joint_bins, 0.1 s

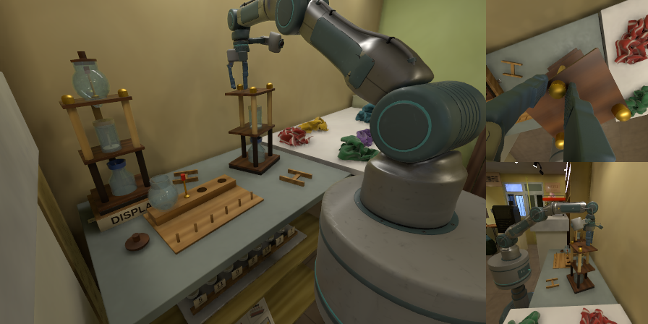R joints -7 51 38 0 91 -160, 742 88 356, -1 -1 -100, -22 -98 1, 34. Torso joints 197. Base. Camera -227 411 453, 87 -27 -41, -32 -95 -6

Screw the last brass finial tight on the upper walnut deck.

128 130 125 128 130 124 62 128 128 128 128
